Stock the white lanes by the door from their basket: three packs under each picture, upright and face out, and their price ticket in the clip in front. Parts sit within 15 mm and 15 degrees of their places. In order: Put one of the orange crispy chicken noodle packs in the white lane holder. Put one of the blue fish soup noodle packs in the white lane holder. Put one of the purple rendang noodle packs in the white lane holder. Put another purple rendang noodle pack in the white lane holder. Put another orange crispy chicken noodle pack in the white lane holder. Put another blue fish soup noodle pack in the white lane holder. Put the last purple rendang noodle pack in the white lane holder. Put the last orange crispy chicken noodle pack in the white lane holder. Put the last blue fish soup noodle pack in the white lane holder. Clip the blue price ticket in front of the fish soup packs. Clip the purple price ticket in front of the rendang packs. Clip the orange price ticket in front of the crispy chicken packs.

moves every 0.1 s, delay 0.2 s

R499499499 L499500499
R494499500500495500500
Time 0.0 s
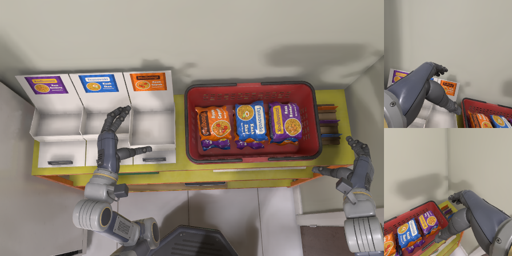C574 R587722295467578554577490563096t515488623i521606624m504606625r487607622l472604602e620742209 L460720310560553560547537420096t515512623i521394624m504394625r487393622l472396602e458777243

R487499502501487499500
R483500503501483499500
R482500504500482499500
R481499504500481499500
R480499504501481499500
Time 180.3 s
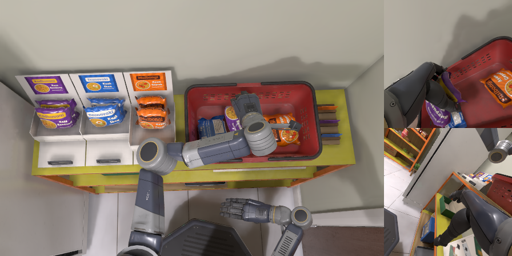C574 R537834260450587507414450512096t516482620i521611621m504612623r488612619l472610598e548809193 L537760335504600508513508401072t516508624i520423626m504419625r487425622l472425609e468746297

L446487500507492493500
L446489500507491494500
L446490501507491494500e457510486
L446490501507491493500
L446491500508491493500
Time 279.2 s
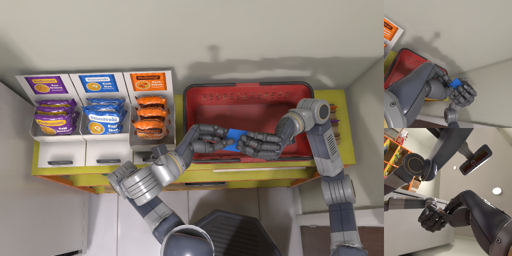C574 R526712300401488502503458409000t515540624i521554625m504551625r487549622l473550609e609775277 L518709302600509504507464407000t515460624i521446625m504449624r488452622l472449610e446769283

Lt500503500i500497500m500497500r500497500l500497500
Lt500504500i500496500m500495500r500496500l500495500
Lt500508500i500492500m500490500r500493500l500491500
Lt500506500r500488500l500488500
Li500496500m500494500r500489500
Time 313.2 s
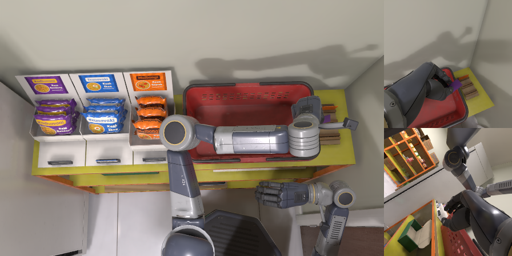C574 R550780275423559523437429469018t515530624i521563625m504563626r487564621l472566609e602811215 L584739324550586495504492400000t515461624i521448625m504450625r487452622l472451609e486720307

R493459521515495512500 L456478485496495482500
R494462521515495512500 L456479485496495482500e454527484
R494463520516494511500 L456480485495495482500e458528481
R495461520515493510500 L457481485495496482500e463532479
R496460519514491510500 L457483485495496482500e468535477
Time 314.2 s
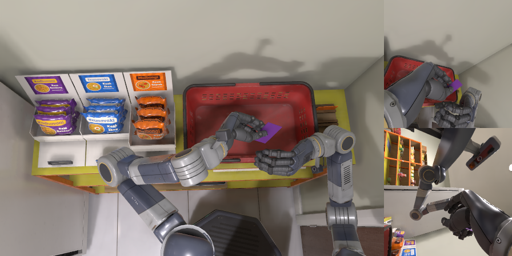C574 R542733296402512517479443420018t515530624i521563625m504563626r487564621l472566609e616792260 L538717309593537500511471405000t515461624i521448625m504450625r487452622l472451609e443749288

R493465505511492512500 L460487485495496483500
R486476503507495508500 L475491490497497488500
R480488501 L491496496
R479494501
R482497501e493495504 L502499499
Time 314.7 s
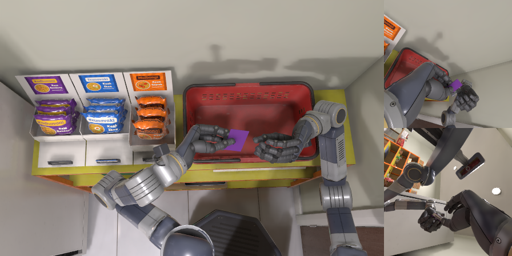C574 R537714299401489502502458409018t515530624i521563625m504563626r487564621l472566609e608780273 L518709302599508507509462408000t515461624i521448625m505450625r487452622l472451609e437765275

R485498500e495496503
R488498499e496497503
R493498498
hold
hold
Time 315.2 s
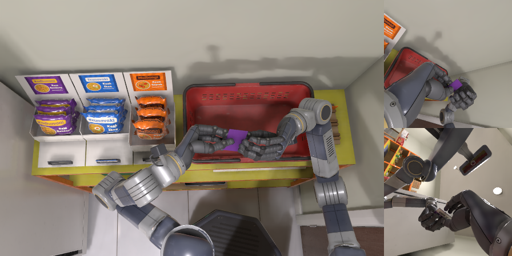C574 R527712300401489503502458409018t515530624i521563625m504563626r487564621l472566609e603777276 L518709302600507506509461408000t515461624i521448625m505450625r487452622l472451609e437765274

hold
hold
hold
R501500498 L502499498
hold
L502500498
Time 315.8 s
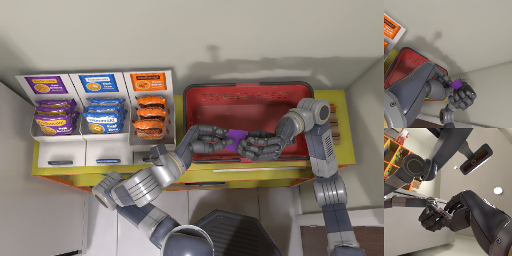C574 R526712300401489503502458409018t515530624i521563625m504563626r487564621l472566609e603777276 L518709302600507506509461408000t515461624i521448625m505450625r487452622l472451609e437765275

hold
hold
R501499498t500504500i500497500m500496500r500497500l500496500 L501499498
Rt500505500i500495500m500494500r500495500l500494500
Rt500505500
Rt500505500i500495500m500494500r500495500l500494500
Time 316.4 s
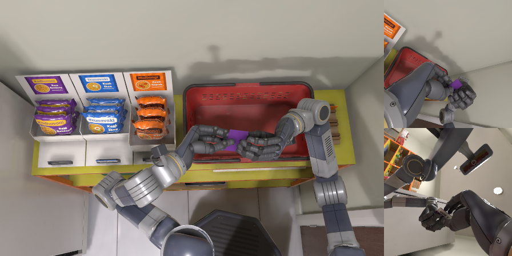C574 R526712300401489503502458409015t515532625i521562625m504561626r487563621l472564609e603777276 L518709302600507506509461408000t515461624i521448625m505450625r487452622l472451609e437765275

Rt500505500i500495500m500494500r500495500l500494500
Rt500505500i500495500m500494500r500495500l500494500
Rt500505500i500494500m500496499r500495500l501495500
Rt500502499i500499499m500499499r500493500l501495500
Rt501506497i500497498m500498498l500496500
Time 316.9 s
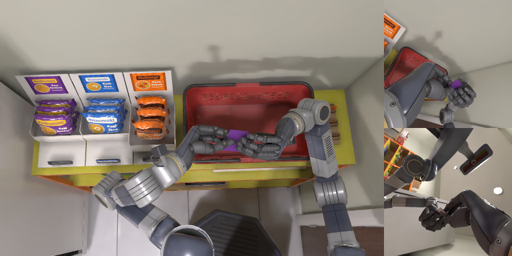C574 R526712300401489503502458409000t515539625i521555626m504552626r487555621l472555610e603777276 L518709302600507506509461408000t515461624i521448625m505450625r487452622l472451609e437765275

Rt501510496i500496498
Ri500495498 Lm500502499
Rm500498499r501498499
Rm500497499
hold
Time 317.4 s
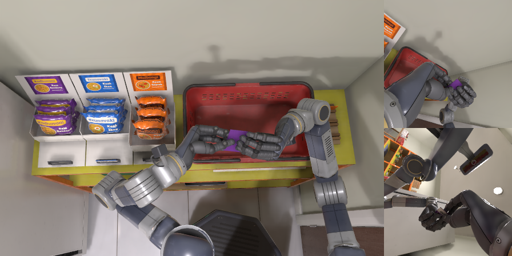C574 R526712300401489503502458409000t515540624i521554625m504552625r487549622l472550610e603777276 L518709302600507506509461408000t515461624i521447625m505450625r487452622l472451609e437765275

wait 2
Lt499495499i500503499m500501500
Lt500499500i500501500m500501500r500501500
Lt500501500i500499500m500499500r500498500l500498500
Lt500503500i500497500m500497500r500497500l500497500
Lt500504500i500496500m500496500r500495500l499496500
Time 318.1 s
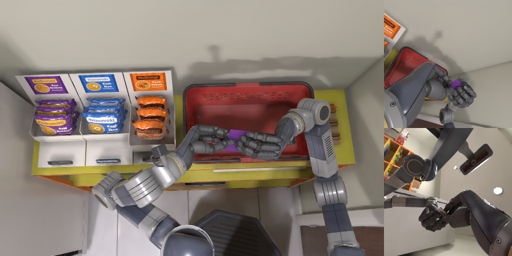C574 R526712300401489503502458409000t515540624i521554625m504552625r488549621l472550610e603777276 L518709302600507506509461408000t515462624i521447626m504449625r487453622l472451609e437765275

Lt500507500i500491500m500490500r500489500l499490500
Lm500490500r500486501l500489500
Lr500490500l500490500
Lr500494500l500493500
Ll501495500
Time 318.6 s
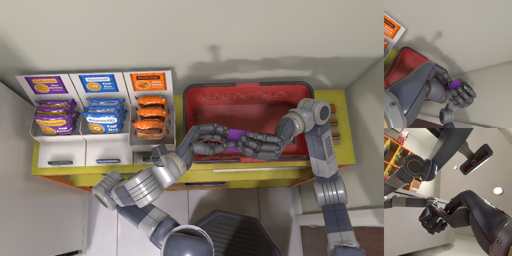C574 R526712300401489503502458409000t515540624i521554625m504551625r488549621l472550610e603777276 L518709302600507506509461408016t515469624i521438626m504439625r487439622l472440609e437765275

L500499499
L498499499l501499500
L494498499
L489497499
R501499498497500501500 L486497499504501500500
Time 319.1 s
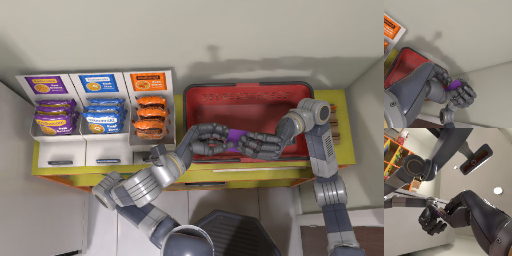C574 R526712300401489503502458409000t515540624i521554625m504551625r488549621l472550610e603777276 L517709302600507506508461408018t515470624i521437626m504437625r487436622l473434609e437765275

R501499499490498501500 L486497499511502499500
R501499499484497501500 L490498499517503499500
R501499499482497502500 L496499499519503499500
R501499499481497502500 L500499498518503499500
R501499498482497501500 L501499498518503499500
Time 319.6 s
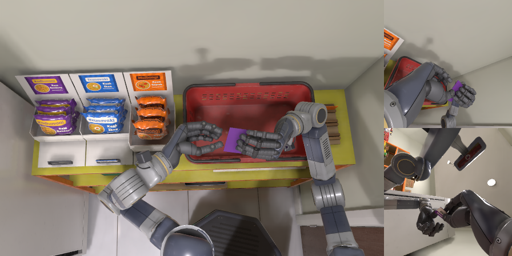C574 R526712300401488502505443418000t515540624i521554625m504551625r488549621l472550610e602780274 L511708302600506504505479402018t515470624i521437626m504437625r487436622l473434609e439773272

R501498498482497501500t500508497i499494498m500499499e501511490 L501499498519503498500
R501498498482497502500 L501499498519503498500
R501499499482497502500 L501500499518503499500
R501499499482497502500 L501500499518503499500
R500499498482497501500 L500499498519503499500
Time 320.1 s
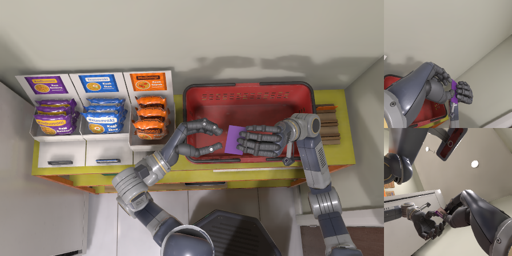C574 R526712300401486500511419443000t515540624i521554625m504552625r488549621l472550610e602787268 L511708302600502499499513401018t515470624i521437626m504437625r487436622l473434609e450787269

R500499498482496501500 L500499498519503499500
R501499498482497502500e503510489 L501500498518503498500
R501499498482497502500 L501500498518503498500
R502499499482497501500 L501499498518503499500
R501499499482497501500 L501499499519503499500
